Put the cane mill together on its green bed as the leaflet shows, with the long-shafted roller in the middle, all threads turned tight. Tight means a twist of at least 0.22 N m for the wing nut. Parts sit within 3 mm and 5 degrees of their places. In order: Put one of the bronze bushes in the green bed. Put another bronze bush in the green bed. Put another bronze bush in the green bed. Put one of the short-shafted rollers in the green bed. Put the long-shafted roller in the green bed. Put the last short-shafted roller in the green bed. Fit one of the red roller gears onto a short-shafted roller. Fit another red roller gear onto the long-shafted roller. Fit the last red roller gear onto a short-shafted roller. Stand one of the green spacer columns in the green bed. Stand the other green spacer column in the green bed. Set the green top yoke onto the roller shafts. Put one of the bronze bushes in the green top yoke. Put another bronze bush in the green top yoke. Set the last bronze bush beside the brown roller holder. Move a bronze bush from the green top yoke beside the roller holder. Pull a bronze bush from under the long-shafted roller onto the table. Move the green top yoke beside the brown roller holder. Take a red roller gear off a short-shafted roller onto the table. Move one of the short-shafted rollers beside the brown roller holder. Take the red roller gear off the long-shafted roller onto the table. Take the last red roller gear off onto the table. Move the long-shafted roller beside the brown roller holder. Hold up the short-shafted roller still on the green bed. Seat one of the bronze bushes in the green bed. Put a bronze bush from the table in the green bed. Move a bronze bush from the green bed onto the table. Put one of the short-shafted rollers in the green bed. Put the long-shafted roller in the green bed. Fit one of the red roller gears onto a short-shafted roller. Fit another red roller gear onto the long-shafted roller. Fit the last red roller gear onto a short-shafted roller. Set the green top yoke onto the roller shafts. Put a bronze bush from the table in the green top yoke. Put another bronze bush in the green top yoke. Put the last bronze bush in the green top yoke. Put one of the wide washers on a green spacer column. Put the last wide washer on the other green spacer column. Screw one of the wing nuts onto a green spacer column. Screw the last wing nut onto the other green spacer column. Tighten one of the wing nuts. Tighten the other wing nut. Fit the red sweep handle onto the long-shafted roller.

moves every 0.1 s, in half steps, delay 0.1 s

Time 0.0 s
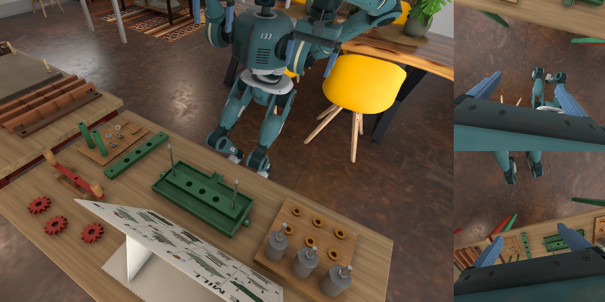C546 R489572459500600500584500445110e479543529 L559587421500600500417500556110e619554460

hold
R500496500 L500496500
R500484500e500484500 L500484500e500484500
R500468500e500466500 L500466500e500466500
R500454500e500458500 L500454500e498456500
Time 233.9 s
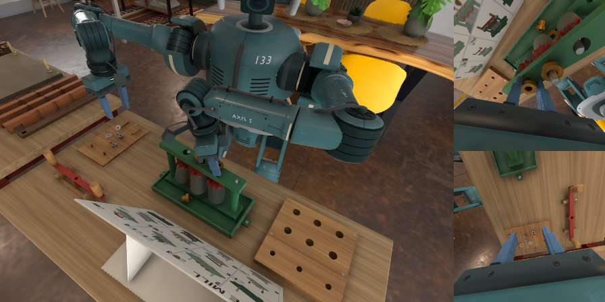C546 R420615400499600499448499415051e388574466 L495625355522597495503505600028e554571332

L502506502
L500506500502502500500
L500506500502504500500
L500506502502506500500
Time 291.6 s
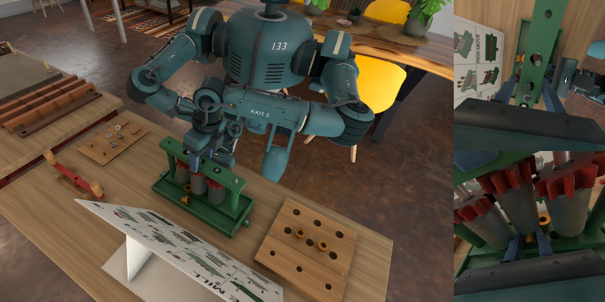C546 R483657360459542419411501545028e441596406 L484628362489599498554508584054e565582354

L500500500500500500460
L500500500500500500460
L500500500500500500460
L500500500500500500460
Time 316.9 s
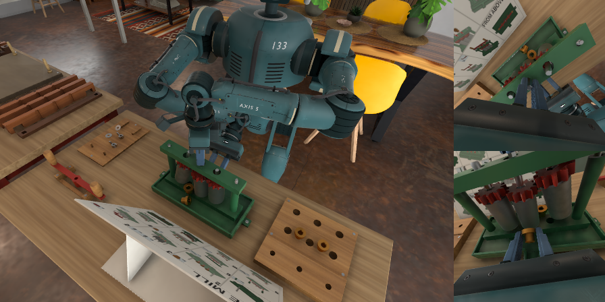C546 R491655371459543419411500545028e446599404 L484626362499600497496503600010e559578356

hold
hold
hold
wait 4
R504496504500492500500 L500500502500500500540
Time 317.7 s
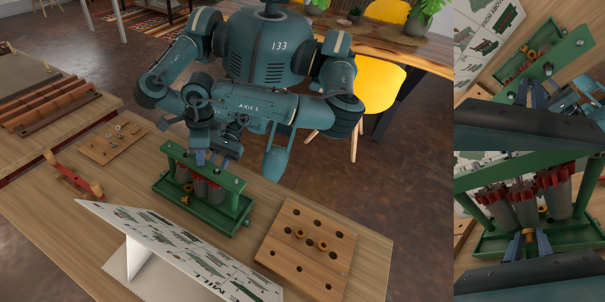C546 R491655371459543419411500545028e446599404 L484626362500600497496503600010e559578356

R506494506502484500500 L500500502500502500540
R504492506502478500500 L502506500500510500540
R506492504502476498500 L502512498502520500533
R506496504502476498500 L502510498502526500500
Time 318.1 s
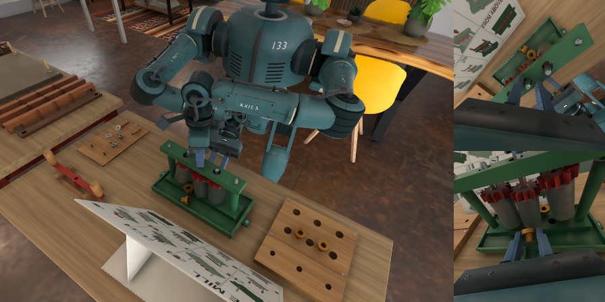C546 R492653372468543416407500536028e444596405 L484626362499600497499503600030e559579356

R506494504502476500500 L500502500502530500500
R506492506502474500500 L502500502502532500500
R506490508502474500500 L502498500502532500500
R506490508502476500500 L500498498500532500500
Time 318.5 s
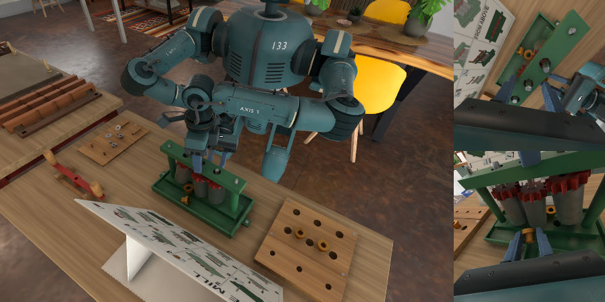C546 R493652373485545412402500517028e439589407 L484627362499600499521501598054e559580356

R506492506502476500500e465480521 L500498498500532500500
R506492506502476500500e455492530 L500498498502530500500
R506490508502474500500e453494536 L500498498502528502500
R506490510502474500500e447498542 L500498500500520502500
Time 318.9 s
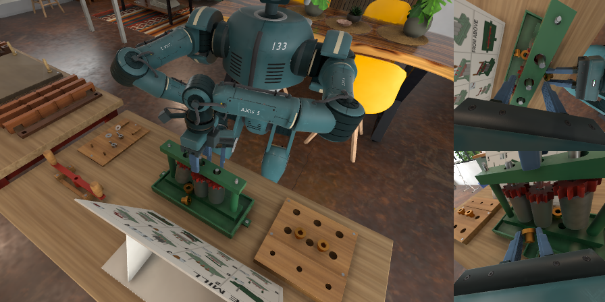C546 R494650375501546411400500499028e432585411 L484627362499600501543500590054e559581356

R504494512502476500500e450502544 L500498500500512500500
R501496514502476498500e448500550
R497496516502474500500e450498556
R495496518502474500500e448496562
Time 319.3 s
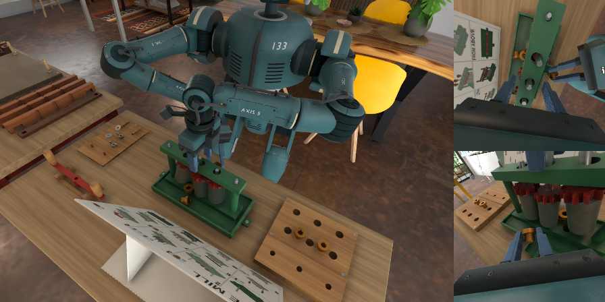C546 R495649377518548414402500480028e421585421 L484626362498600501553500585054e560581356

R495498520502474500500e452502566
R495498520502474500500e458500566
R495498520500476500500e462502563
R495498520500476500500e466504565
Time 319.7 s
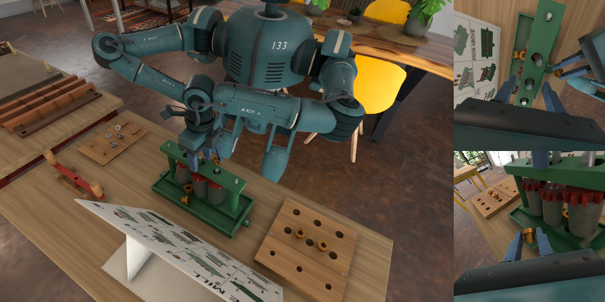C546 R494648381534549419408500461028e411584434 L484626362498600501552500585054e560580356

R495498520502474500500e472498563
R495496520502474500500e476488557
R495496520502474500500
R493498522502474500500
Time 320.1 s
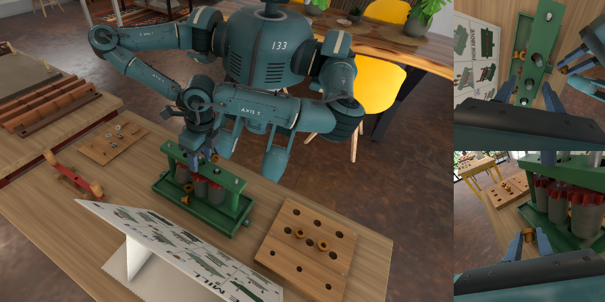C546 R493647386548549428417500445028e405584448 L484626362498600501552500585054e560580356

R487498524500476500500
R473504529502478502500
R459508533502480502500
R455508536502484502500
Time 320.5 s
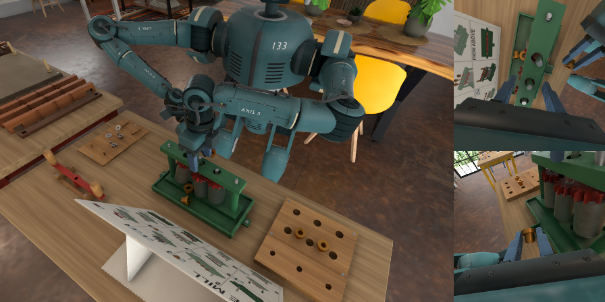C546 R489647391560550438428500431028e402581459 L484626362498600501552500585054e560580356

R455508534502486502500
R455506532502486502500e499502570
R449510536504484504500e501522586
R443514542504484504500e507536594 L500500500
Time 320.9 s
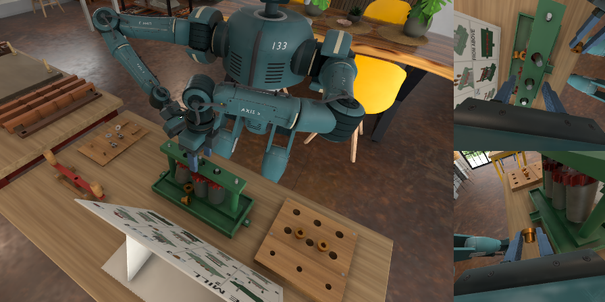C546 R479649399566552446437500423028e400580475 L484626362498600501552500585054e560580356

R442516544504484504500e513532584
R445518540502484504500e516522567
R447526536
R447534534502496502500
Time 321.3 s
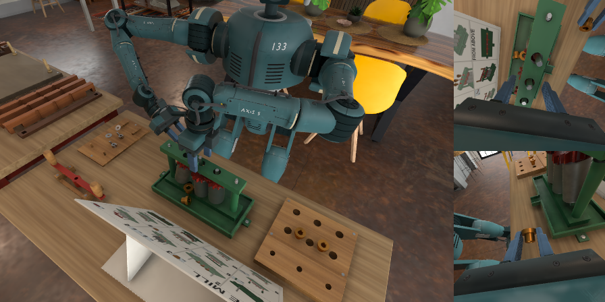C546 R467652408570555455446500416028e402587493 L484626362498600501552500585054e560581356

R449538532
R457536528e505500516
R467530521500500502500e502496508
R477520515
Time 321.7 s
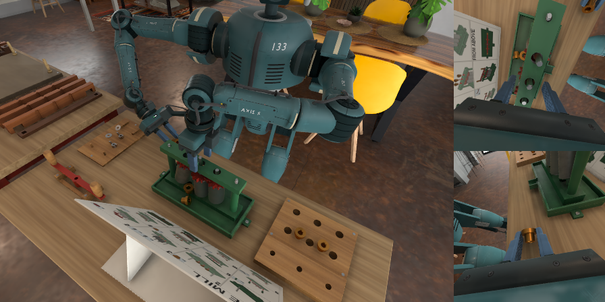C546 R456660414571556457447500415028e405589500 L484626362498600501552500585054e560581356

R486512508
R492506504
hold
hold
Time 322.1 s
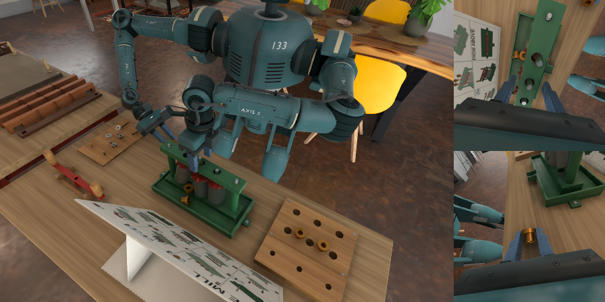C546 R452663417570557457448500415028e405589501 L484626362498600501552500585054e560580356

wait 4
L500502498
hold
L500500500
hold
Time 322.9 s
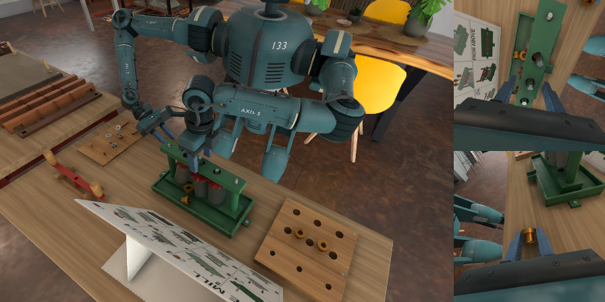C546 R452663417570557457447500415028e405589501 L484627361498600501552500585054e560581356

hold
R500504500
R500506500
R500508500502500500500
R500510500
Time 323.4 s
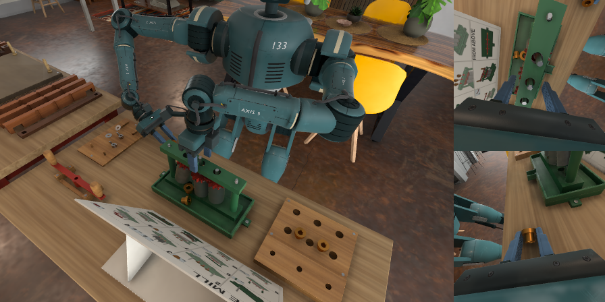C546 R452664417570557457448500415028e405588501 L484626361498600501552500585054e560580356

R500510500
R498510502
R500500500
hold
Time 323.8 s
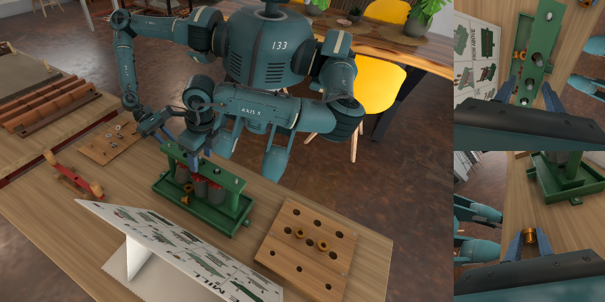C546 R452665417570556457448500415028e404588499 L484626361498600501552500585054e560580356

hold
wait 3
R500500500500500500520
R498500500
hold
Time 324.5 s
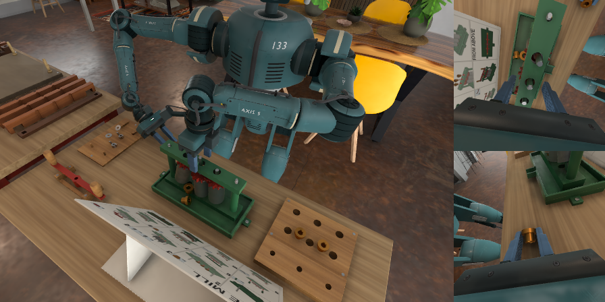C546 R452665417570557457448500415032e404588499 L484626361498600501552500585054e560580356

hold
hold
R502498500504500506500
R504498500509500516500
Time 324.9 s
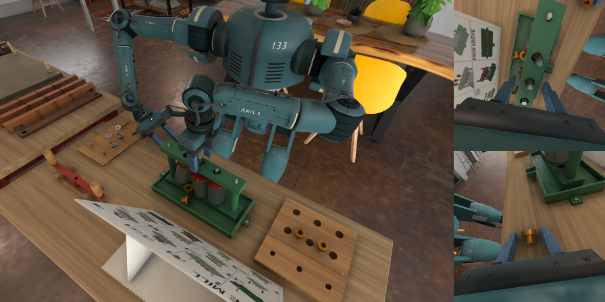C546 R452665417570557457448500415048e404588499 L484626361498600501552500585054e560580356

R504496500513500526500
R502494498517500529500
R500496498519500531500
R500498500519500531500
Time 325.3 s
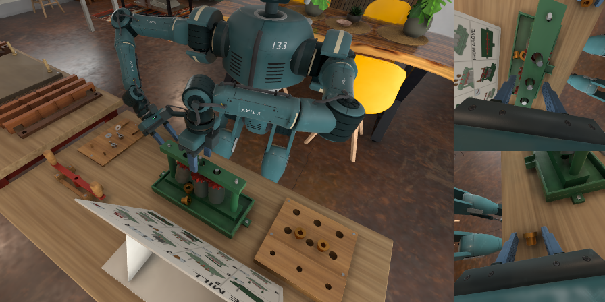C546 R453664417559571463448500415048e405588500 L484626362498600501552500585054e560580356

R500496500519500531500
R498498500519500531500e489498462 Le500500498
R498500500519500531500
R500500500521502531500
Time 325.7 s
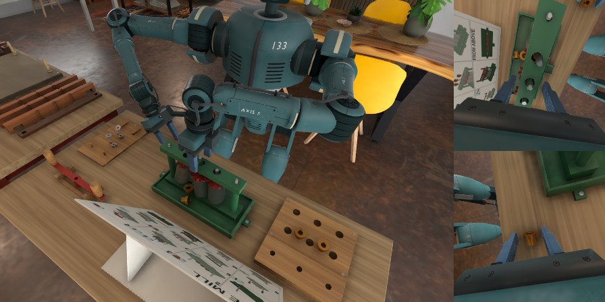C546 R453664416540588475448499415048e403587494 L484626361498600501552500585054e560580356

R500498500519502531500
R498500500519500531500e489492426
R498500500519500531500
R500502502521500529500
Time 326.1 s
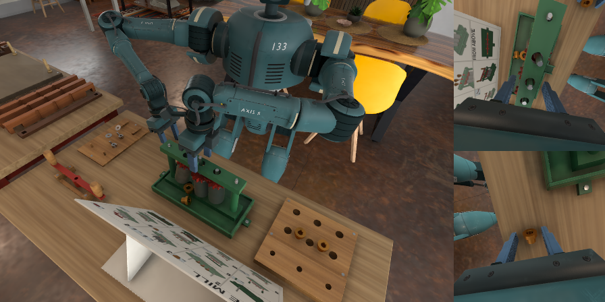C546 R452664417518598488448499415048e400585480 L484626361498600501552500585054e560580356

R500504502521500531500
R498504500519500531500
R498504500519500531500
R498504502519500531500
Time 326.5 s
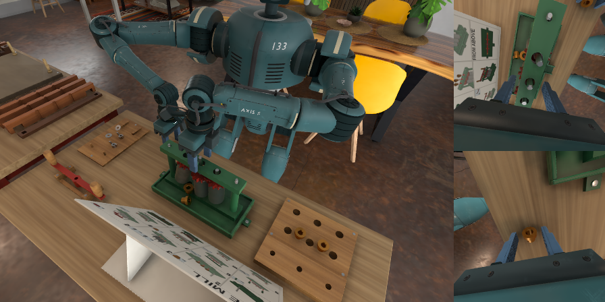C546 R452664417495600503448499415048e401583460 L484626361498600501552500585054e560580356

R498504502519500531500
R498504500519500531500
R498504500519500531500
R500504502519500529500
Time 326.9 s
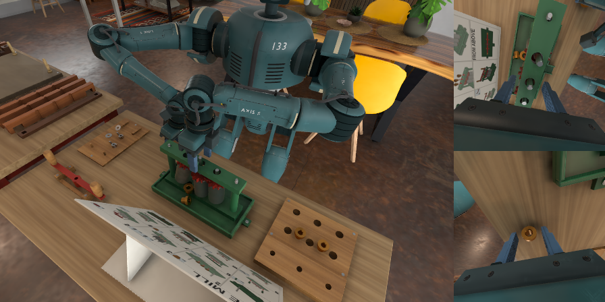C546 R452665417471594517448499415048e408583440 L484626361498600501552500585054e560580356

R500502500515500523500
R500502500509500516500
R500502502504500508500
hold
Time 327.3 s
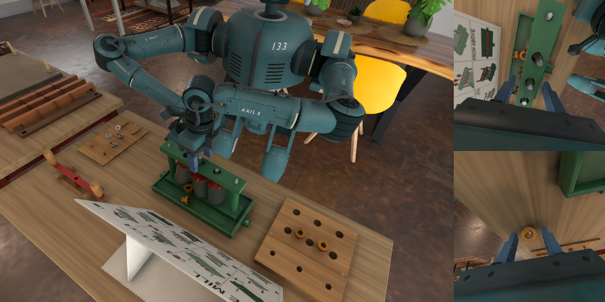C546 R452666417455585527448499415048e415584428 L484626361498600501552500585054e560580356

hold
hold
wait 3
R498500500500500498500
R498500500502500498460
